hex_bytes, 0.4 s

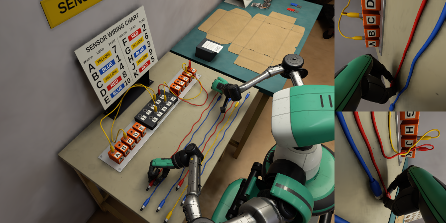R 317 943 929, 40 68 61, -83 -1 55, 2, tips 14 36 123, 16 60 124, 7 45 63, -10 43 56, -22 42 51. L -44 942 386, -41 68 -61, 83 1 -55, 1, tips 15 -36 124, 16 -59 125, 6 -45 63, -10 -42 56, -22 -42 51. Base. Camera 1805, 1 78 63, 100 -2 0

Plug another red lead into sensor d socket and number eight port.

800800800800800800FB57EC7818217ED882824800800800800800800800800800800800800800800800FFC800800800800800800800800800800800800800800800800800800
